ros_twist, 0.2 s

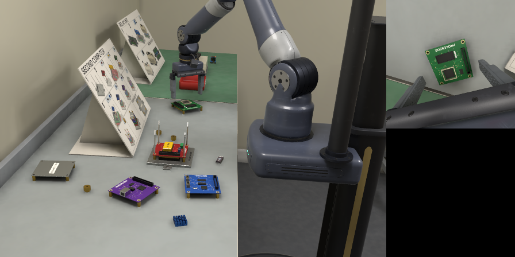R 400 -337 63, 0 0 -100, 79 61 0, 110. Base. Camera 263 1322 605, 6 -92 -38, -100 -8 4

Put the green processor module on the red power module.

twist: {linear: {x: -0.002, y: 0.002, z: -0.022}, angular: {x: 0.00, y: 0.00, z: 0.00}}
gripper: {position: 0.109}
cmd_vel: {linear: {x: 0.000, y: 0.000}, angular: {z: 0.00}}
